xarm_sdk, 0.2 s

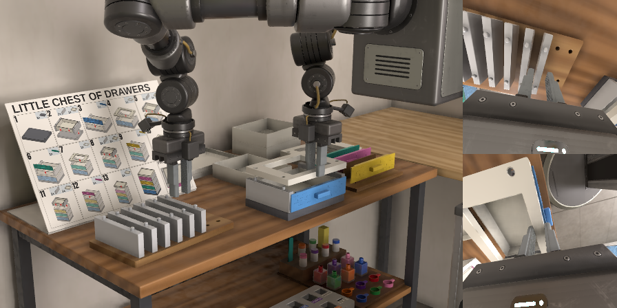R 319 20 878, 0 0 -100, -99 10 0, 19. L 458 318 875, 0 0 -100, 0 -100 0, 24. Camera -587 1286 1361, 65 -71 -28, -74 -68 0
right.set_servo_cartesian([319.3, 19.8, 877.7, -179.9, 0.2, -95.7])
right.set_gripper_position(145)
left.set_servo_cartesian([457.7, 318.4, 874.8, 179.8, -0.1, 0.1])
left.set_gripper_position(184)

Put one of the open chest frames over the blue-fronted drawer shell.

right.set_servo_cartesian([319.8, 18.8, 870.6, -179.9, 0.1, -94.3])
right.set_gripper_position(3)
left.set_servo_cartesian([457.1, 317.8, 856.7, 179.8, -0.1, 0.0])
